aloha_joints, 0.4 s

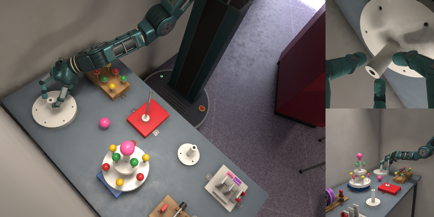R joints 15 32 50 -55 -24 -82, 710 -184 78, 67 0 -74, -37 87 -33, 43, tips 0 -30 152, 26 15 152, -26 15 152. Torso joints 732. Camera 872 328 913, -45 -20 -87, -64 75 15
[0.268, 0.563, 0.875, -0.956, -0.424, -1.423, 0.29, 0.000, -0.030, 0.152, 0.026, 0.015, 0.152, -0.026, 0.015, 0.152, 0.732]

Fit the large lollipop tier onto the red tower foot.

[0.266, 0.575, 0.839, -1.003, -0.414, -1.372, 0.29, 0.000, -0.030, 0.152, 0.026, 0.015, 0.152, -0.026, 0.015, 0.152, 0.732]
